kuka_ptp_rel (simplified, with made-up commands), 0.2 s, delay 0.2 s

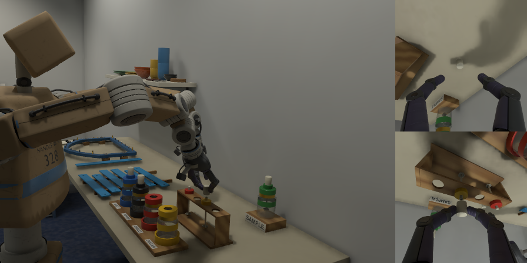R joints 112 -1 -114 71 -45 10 37, 538 31 151, 37 38 -85, -70 72 1, 15, tips 0 -15 145, 0 16 145. L joints 105 20 -110 62 -71 8 20, 566 258 100, 26 0 -96, 40 91 11, 65, tips 0 41 146, 0 -41 147. Torso joints 483. Base. Camera 346 -1041 527, 14 97 -18, 99 -14 4

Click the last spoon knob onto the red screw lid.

R: GRIP(0.1)
L: PTP_REL {A1 -1.24, A2 0.07, A3 0.91, A4 -0.56, A5 0.32, A6 -1.23, A7 4.00}
L: GRIP(65.6)
